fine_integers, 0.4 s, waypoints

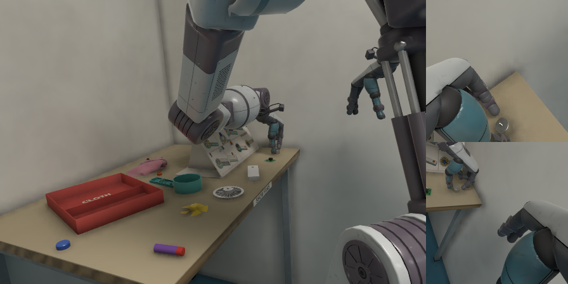R 496 -339 188, 0 0 -100, 100 0 0, 119, tips 21 -14 152, 30 130 154, 6 130 155. L 804 -146 27, 0 -1 -100, -71 70 0, 19, tips 21 -30 153, 23 -85 154, 9 -55 93. Base. Camera -432 378 358, 96 -20 -21, -22 -97 -8
49621,-33903,18780,-22212,-22213,6,11900,2128,-1362,15190,2994,12962,15359,575,13028,15451,80437,-14556,2712,12059,-28980,94,1919,2146,-3040,15294,2261,-8537,15434,880,-5460,9258,0,0,0

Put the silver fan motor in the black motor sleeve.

49618,-33908,18772,-22211,-22212,2,11900,2124,-1353,15192,2996,12954,15362,572,13022,15453,80422,-14575,2399,12067,-28990,114,1911,2159,-3046,15296,2250,-8554,15436,874,-5462,9221,12,-1,1
